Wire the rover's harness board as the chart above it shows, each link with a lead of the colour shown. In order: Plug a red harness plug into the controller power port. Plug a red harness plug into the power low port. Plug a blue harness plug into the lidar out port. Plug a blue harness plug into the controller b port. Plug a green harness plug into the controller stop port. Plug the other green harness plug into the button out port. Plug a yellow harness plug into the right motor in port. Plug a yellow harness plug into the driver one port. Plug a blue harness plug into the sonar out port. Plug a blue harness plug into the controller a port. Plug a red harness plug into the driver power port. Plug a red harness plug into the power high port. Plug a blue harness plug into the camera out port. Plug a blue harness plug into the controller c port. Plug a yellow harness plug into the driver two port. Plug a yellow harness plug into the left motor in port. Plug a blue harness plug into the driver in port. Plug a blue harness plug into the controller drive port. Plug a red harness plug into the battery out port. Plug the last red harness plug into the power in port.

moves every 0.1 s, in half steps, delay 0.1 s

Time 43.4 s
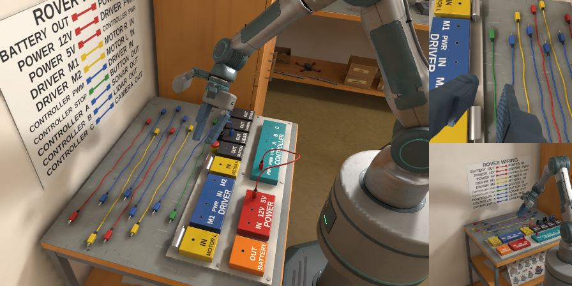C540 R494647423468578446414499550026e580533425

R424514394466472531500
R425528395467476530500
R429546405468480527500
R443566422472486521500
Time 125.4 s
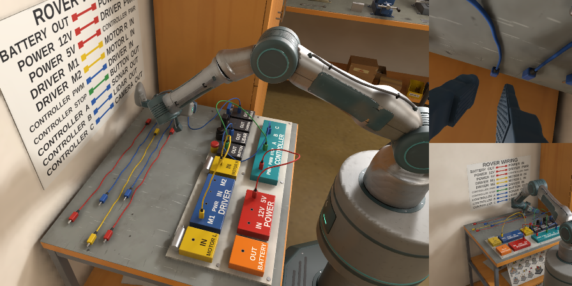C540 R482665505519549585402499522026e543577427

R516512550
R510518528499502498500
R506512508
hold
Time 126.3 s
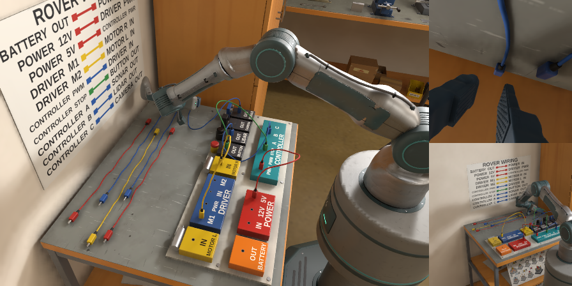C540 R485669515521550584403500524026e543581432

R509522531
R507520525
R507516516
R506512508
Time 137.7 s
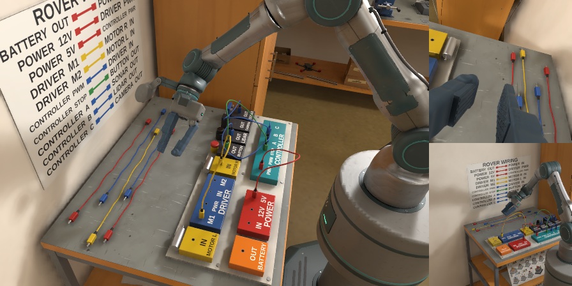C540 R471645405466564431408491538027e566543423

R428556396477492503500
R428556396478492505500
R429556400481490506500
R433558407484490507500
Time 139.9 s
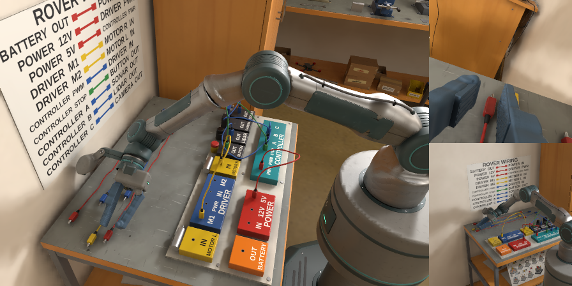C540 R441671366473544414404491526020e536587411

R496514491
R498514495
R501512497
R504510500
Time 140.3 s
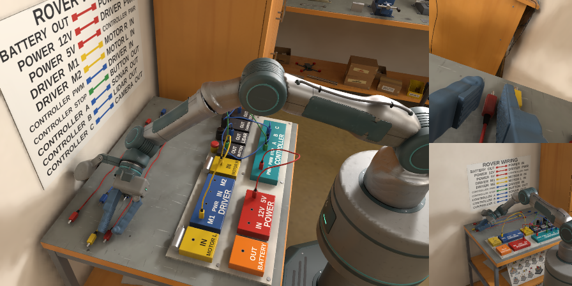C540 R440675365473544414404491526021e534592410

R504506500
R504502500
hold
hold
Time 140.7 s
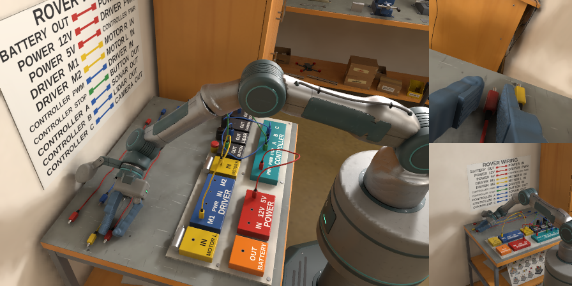C540 R440676364473543414404491526021e534592410

R503496501500500500480
hold
hold
hold
R503496501
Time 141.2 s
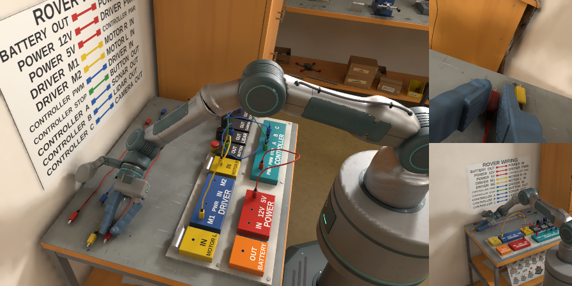C540 R441676365473544414404491526012e534592410

R503484501
R502470504
R503460507
R505458511
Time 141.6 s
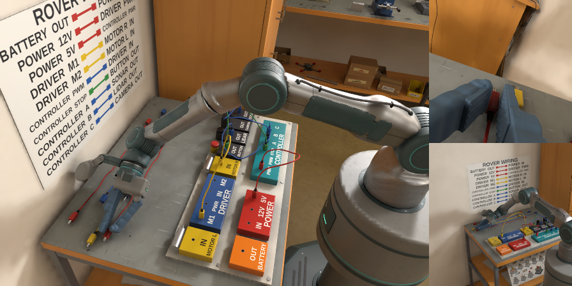C540 R441673365473544414404491526011e535589410

R504472509500498500500
hold
R502498499
hold
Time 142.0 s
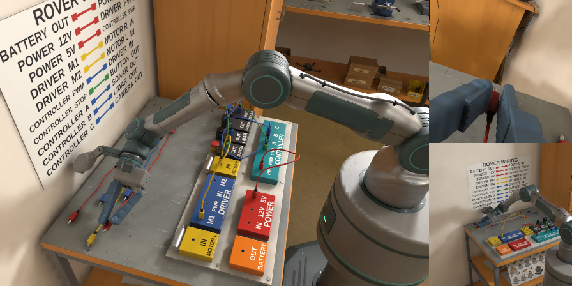C540 R441668366474544414404492525011e536587411

hold
hold
R503496501
R503494501
hold
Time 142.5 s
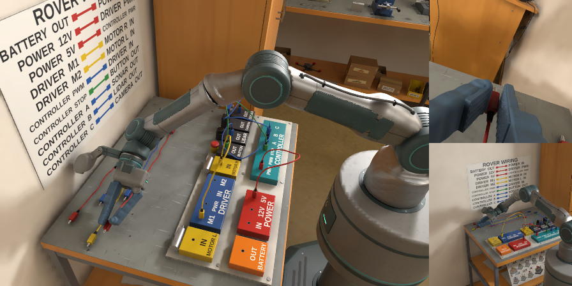C540 R441668366474544414404492525011e536587411

hold
hold
R507476510504500500500
R512452521513500501500
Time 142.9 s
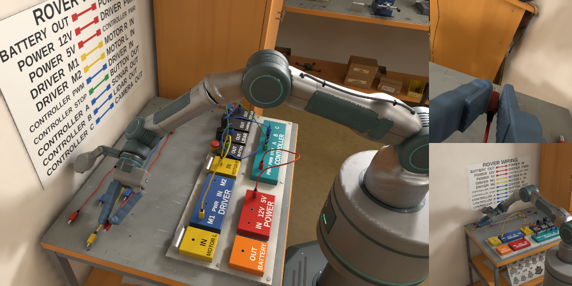C540 R441667367474544414404491525011e537585411

R527432532529496500500
R541428534543492498500
R556432537556488499500
R566440534563488498500
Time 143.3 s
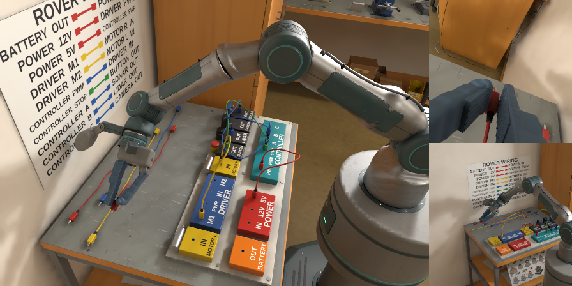C540 R449653374477567429403485518011e546563409

R571448532565486499500
R575454530564484502500
R576458528564482506500
R577460525563482509500
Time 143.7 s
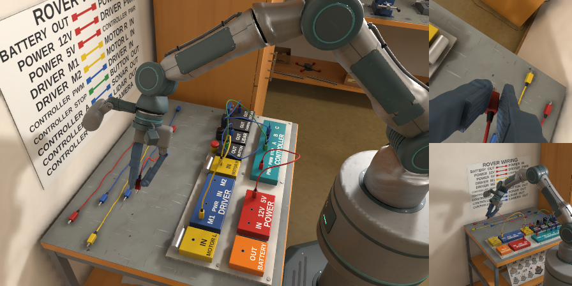C540 R464643380480591463402478499011e562542400

R578460522562478512500
R577462520559474515500
R575464517556470519500
R576464514551468521500
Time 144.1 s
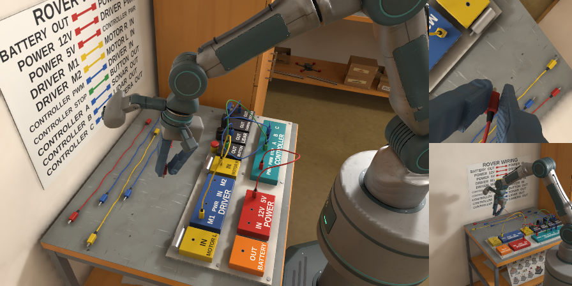C540 R478636384473596496407473475011e576531394

R580470513546464519500
R584484513542460516500
R581514510536458512500
R571542508531456506500
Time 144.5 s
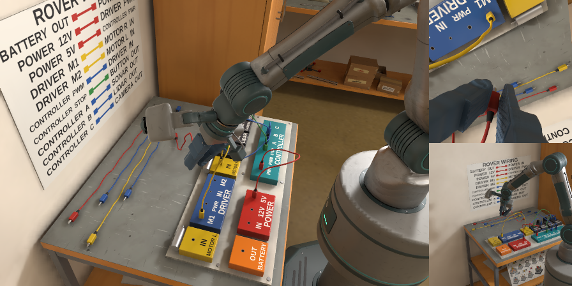C540 R495632386458589517423474442011e596521390

R552572508526456499500
R535592504521458493500
R521602502514462487500
R511596500509468485500
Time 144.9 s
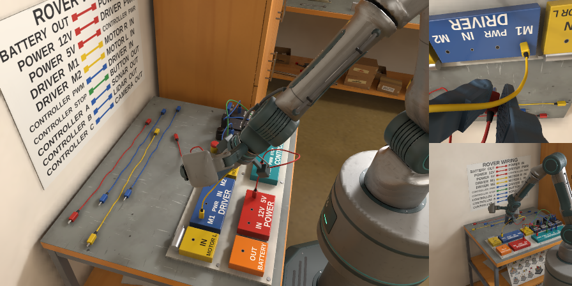C540 R504649387453587518446488417011e597521389

R507578501503480488500
R504554500503490492500
R504526500
hold
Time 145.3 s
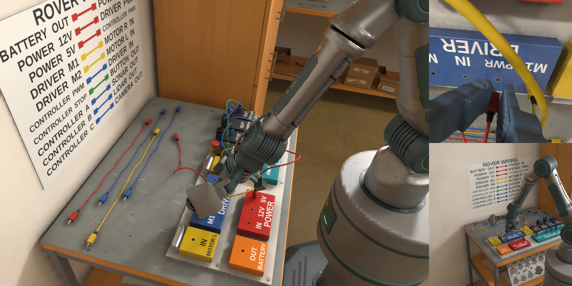C540 R505664387458590516456495410011e584527387

hold
hold
hold
hold
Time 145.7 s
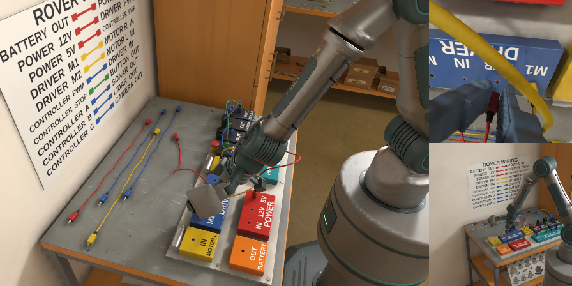C540 R505665387458590516456495410011e583527387

R501498502
hold
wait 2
R503500501
R500504500
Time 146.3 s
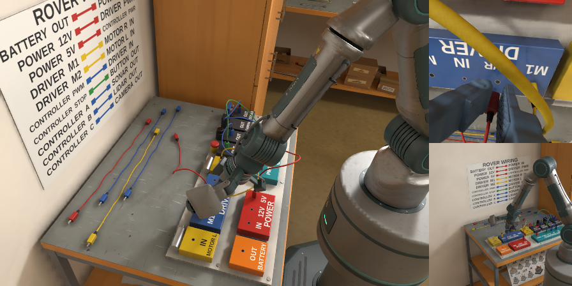C540 R505665387458590516456495410011e583527387

R499508498
R499510498
R502508499
R503508501
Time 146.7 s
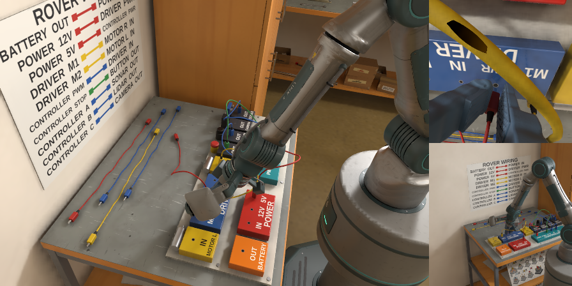C540 R505667386458590516456495410011e581528386

R503508501
R503508503498500495500
R505506502494498487500
R505504502493500484500
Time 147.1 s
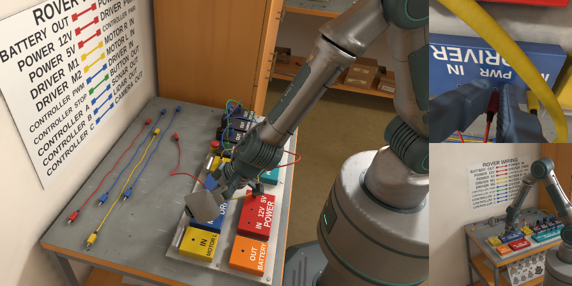C540 R505668386462591514457496410011e579529386

R507504501492500482500
R506506499489498481500
R508506499489498481500
R508506499489500481500
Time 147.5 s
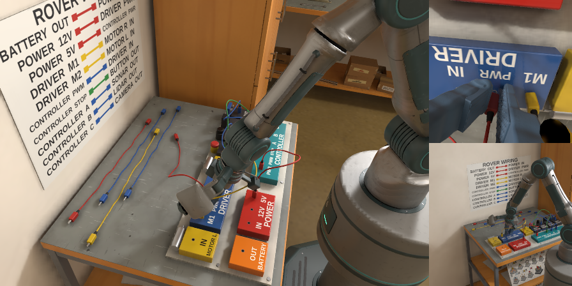C540 R505669386472596509457495410011e578530388

R508508499489500481500
R506510499492498486500
R506514499
R504516498498500496500
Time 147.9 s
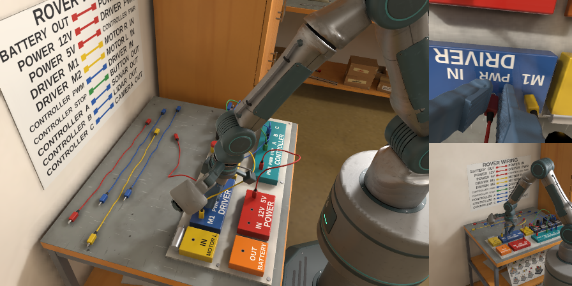C540 R506669386482598503457495410011e576531390

R504518498
R504512500
hold
hold
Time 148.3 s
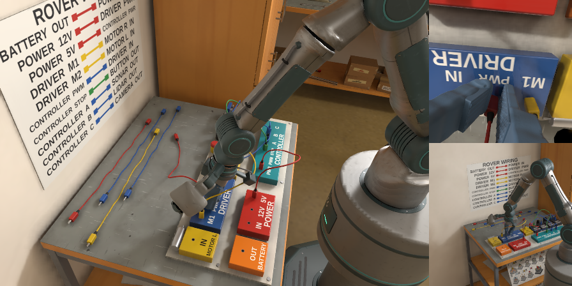C540 R506670386482598503457495410011e575532390

R503506501
R503502501499500498510
R503500501499500498509
hold
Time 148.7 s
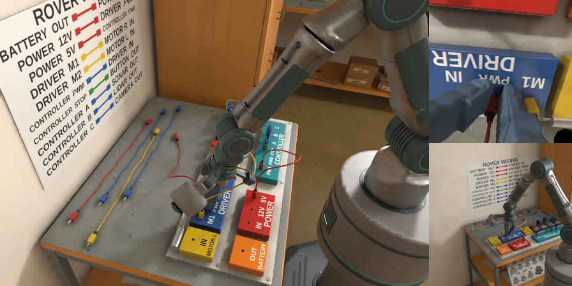C540 R506670386483598504456496410011e575532390

hold
R504496500
R506488495
R511478491501500502506
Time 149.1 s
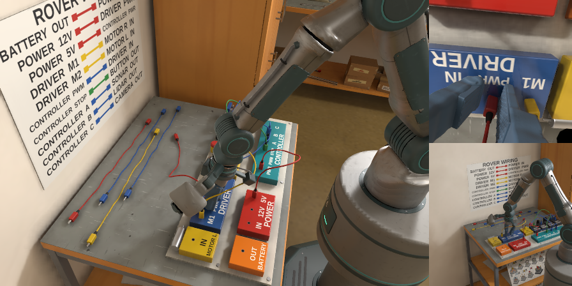C540 R506670385483599503456496410020e575532390

R515458489500500504500
R518440492497498508500
R520412496498498514500
R521392502497500519500
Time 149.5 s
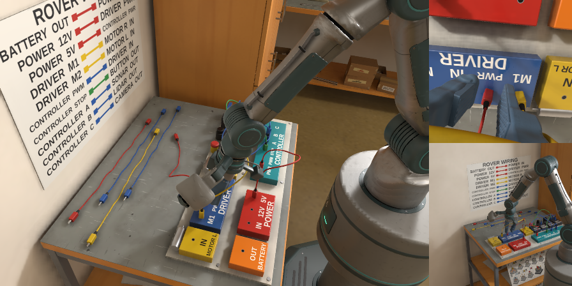C540 R509657383477597502458492410026e588524391

R511382524499506522500
R494390551501514522500
R472418580508524514500
R454450604515534509500
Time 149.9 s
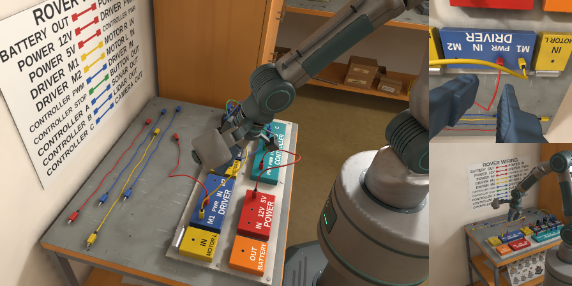C540 R509635393464593507451487414026e606517395

R445478617521540504500
R444492619526542504500
R444502619529544507500
R445510617533542510500
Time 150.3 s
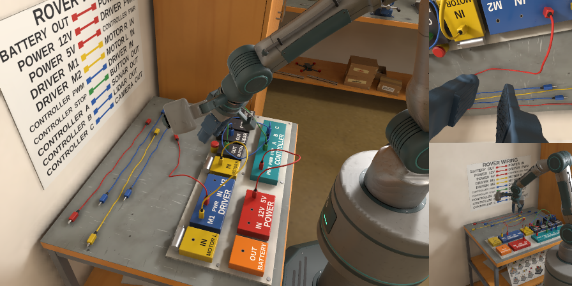C540 R498632415466590528430496428026e599519397

R446518614536540512500
R447526611538538516500
R448536609538534520500
R451546605538530522500
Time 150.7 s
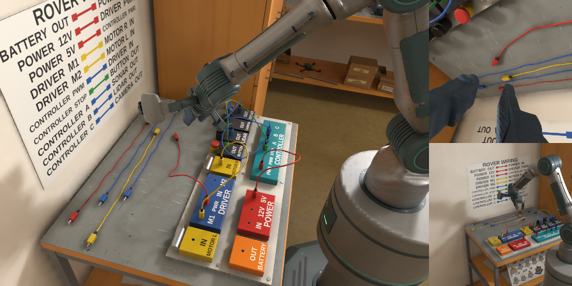C540 R487637439472577557412504452026e582527398

R456566592536522521500
R462584576533516520500
R472598556528508518500
R483600536522502514500
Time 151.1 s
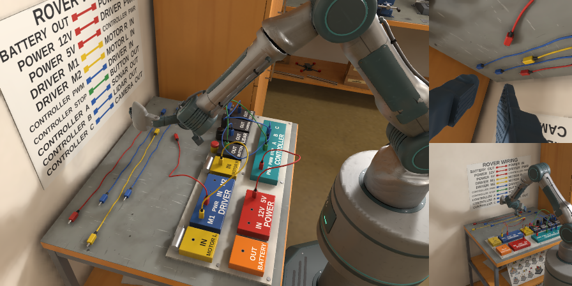C540 R478652457473557578406500467026e562543402

R493584518514500507500
R499562507506498499500
R500534500
R502512499
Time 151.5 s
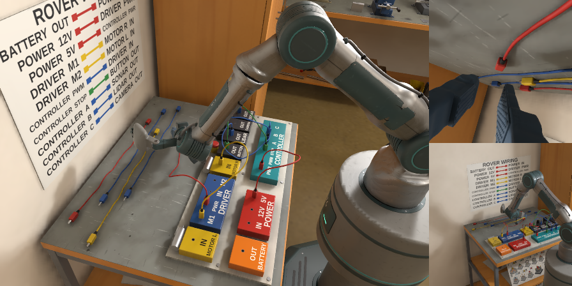C540 R476668461471550582406500467026e549558403

R502500499500500500500
hold
hold
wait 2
R498510514500502500494
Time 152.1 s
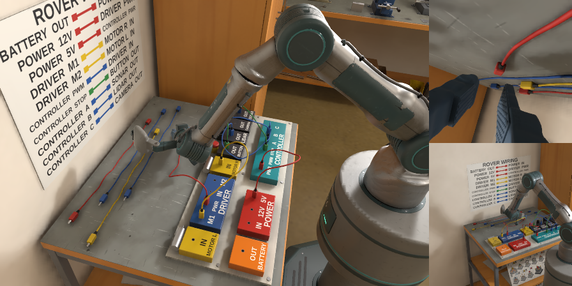C540 R476669461471550582406500467026e548559403

R493520527500504500500
R490526533
R493520527501502502500
R497516517
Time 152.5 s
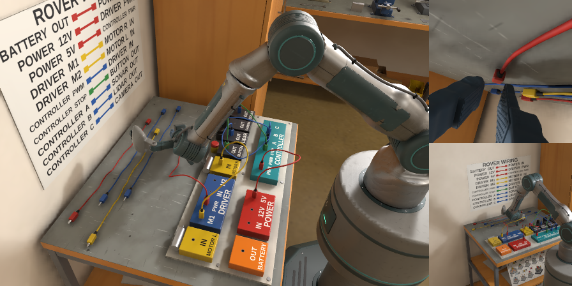C540 R474673466473550583405500469020e546563406

R500514509
R502512504
R503508503
hold
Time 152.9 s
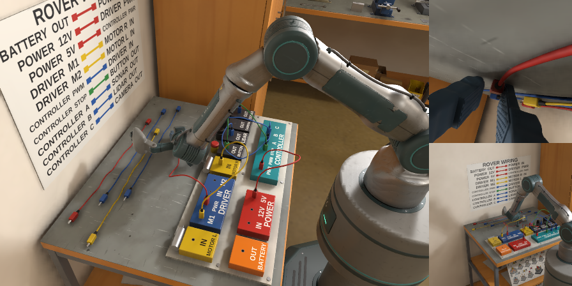C540 R474676468473549583405500469020e544566407

hold
R503502501499500498480
hold
hold
hold
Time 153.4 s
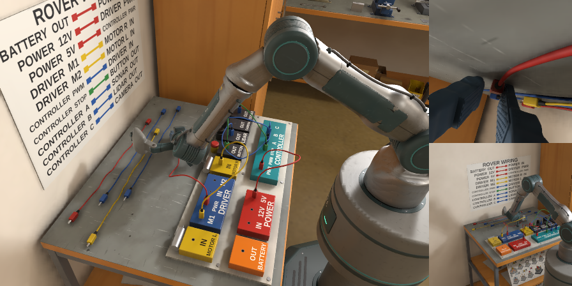C540 R474676468473549583405500469020e544566407

hold
hold
R503500501
R504490500
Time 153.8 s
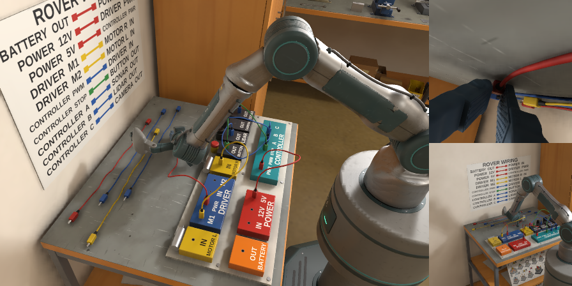C540 R474676468473549583405500469011e544566407

R504476498
R504460494
R506458489
R505472491
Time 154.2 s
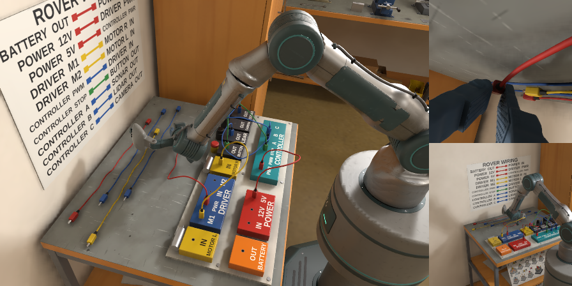C540 R474671467473549583405500469011e546563407

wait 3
R503496501
hold
hold
R502496499
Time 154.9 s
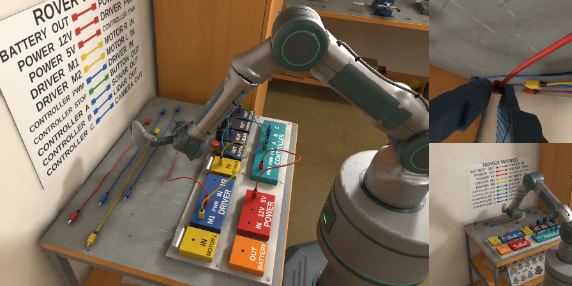C540 R474669466473549583405500469011e547560406

hold
hold
hold
R504472489500498500500
R508442479501492497500
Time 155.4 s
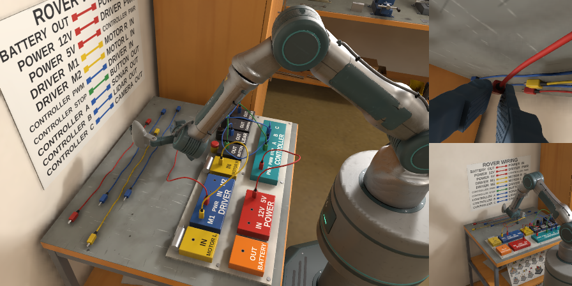C540 R474667466473549583405500469011e548559406

R511410466504484485500
R513394459508476474500
R513386455510470467500
R512386453510466463500
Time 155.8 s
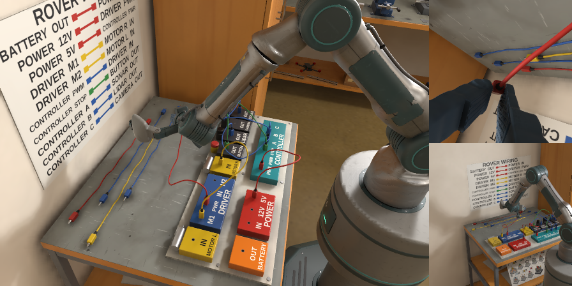C540 R477646457467550580413517453011e561543401

R514392448513462459500
R517402440514458459500
R520420432514456457500
R525440423515454454500
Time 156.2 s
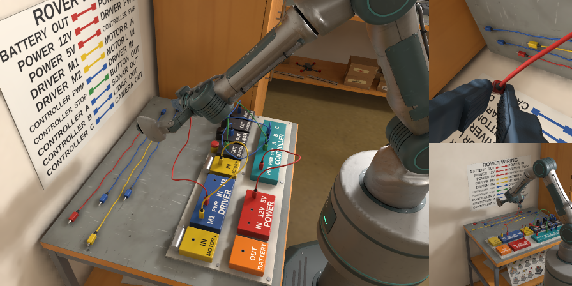C540 R480626444459553574441546434011e578529397

R529472417516452451500
R534498415516452451500
R544512421517450449500
R553516428517450449500
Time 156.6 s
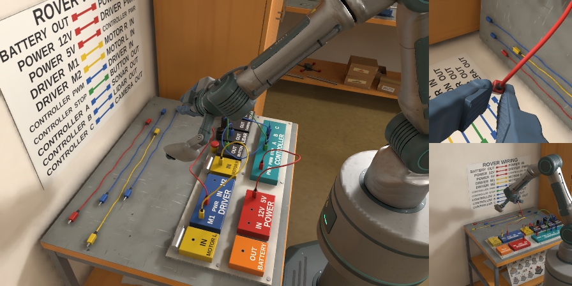C540 R487623427454560565488569428011e589524392

R562516433517450451500
R566514436517448451500
R571512438518446452500
R572512440519446454500
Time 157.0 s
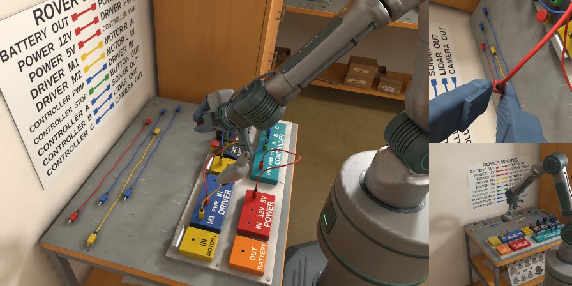C540 R498626414453567557534573441011e597520390

R575512442520446456500
R576514444518444457500
R577520446519442459500
R576528449519442459500
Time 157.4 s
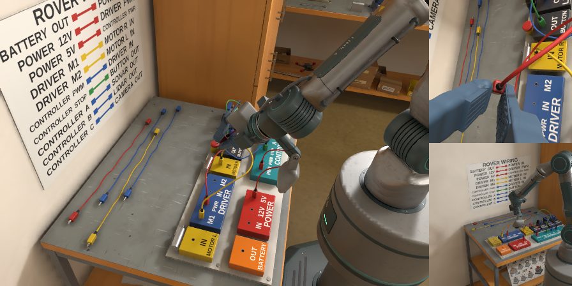C540 R514629401454574548574563475011e608517390

R572542450518444457500
R567556455519446454500
R557572461521448453500
R548586470520452452500
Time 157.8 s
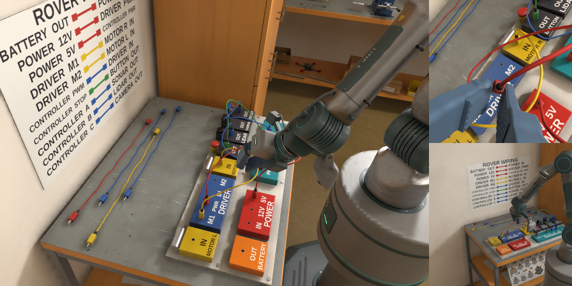C540 R528639391459581542591537518011e613516389

R537594479518458452500
R526592489515466456500
R516578497510480469500
R509556500505492482500
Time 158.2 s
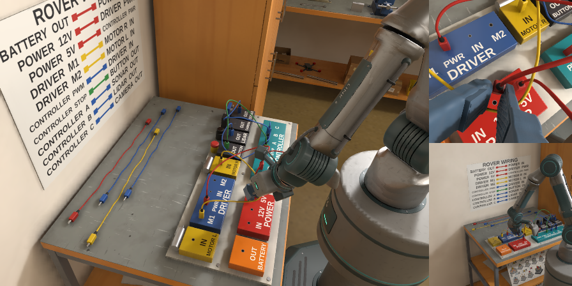C540 R535661387477587544588500548012e594523379

R505528502503498492500
hold
hold
hold
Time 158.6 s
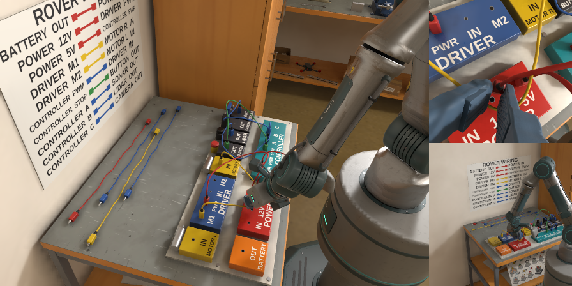C540 R535665387479587545587496548012e590525377

hold
hold
hold
hold
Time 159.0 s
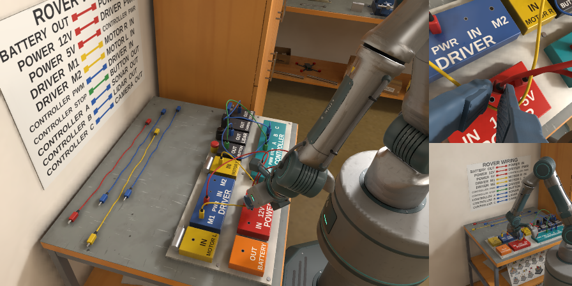C540 R535665387479587545587496548012e590525377

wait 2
R504500498
R505502496
R506504495499498498500
R508504494
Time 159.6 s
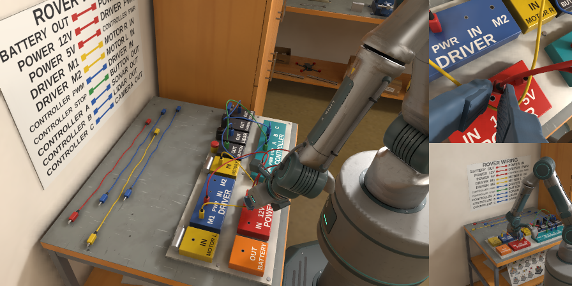C540 R535665386479587545587496548012e589526376

R508504494
R508504494
R508506494
R505506498
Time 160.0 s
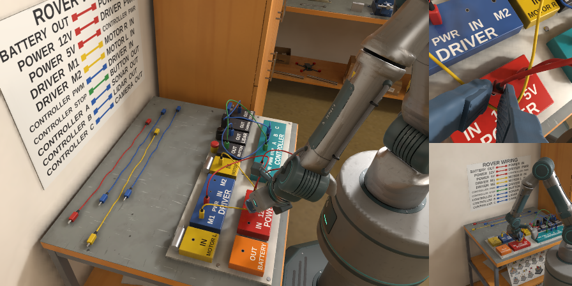C540 R537666385480587545587495549012e589526375

R503508501
R503508501
R503508501498500496500
R504506500490502491500
